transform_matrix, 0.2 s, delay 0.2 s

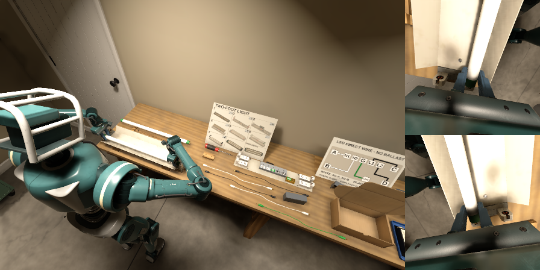R 394 -229 76, -1 6 -100, 100 -1 -1, 25. L 398 307 76, -1 -6 -100, -100 0 1, 25. Base. Camera -117 -601 1050, 61 23 -76, 37 -93 1
right matrix: 0.010 1.000 -0.010 0.394 0.998 -0.010 0.058 -0.229 0.058 -0.011 -0.998 0.076; gripper: 0.025
left matrix: -0.001 -1.000 -0.007 0.398 -0.998 0.001 -0.064 0.307 0.064 0.007 -0.998 0.076; gripper: 0.025
base: 0.000 0.000 0.000

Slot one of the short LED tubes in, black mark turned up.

right matrix: 0.007 1.000 -0.010 0.393 0.998 -0.006 0.062 -0.228 0.062 -0.010 -0.998 0.065; gripper: 0.000
left matrix: -0.004 -1.000 -0.005 0.398 -0.997 0.004 -0.072 0.306 0.072 0.005 -0.997 0.066; gripper: 0.000
